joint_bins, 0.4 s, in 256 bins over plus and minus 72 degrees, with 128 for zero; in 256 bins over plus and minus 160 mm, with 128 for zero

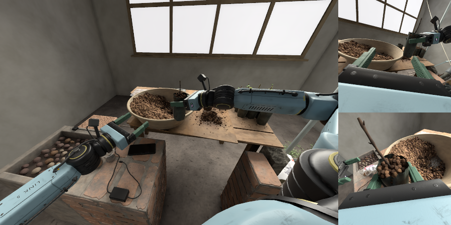R joints 81 95 -87 128 48 -20 42, 471 -363 247, 89 31 -35, 33 -94 0, 61. L joints 56 17 -74 92 -27 1 85, 485 -160 213, 33 -94 10, -94 -33 0, 100. Torso joints 146. Camera 94 -51 498, 69 -48 -54, -57 -82 0

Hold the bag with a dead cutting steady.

132 105 128 121 153 127 102 128 128 128 128 128 128 128 127 232 128
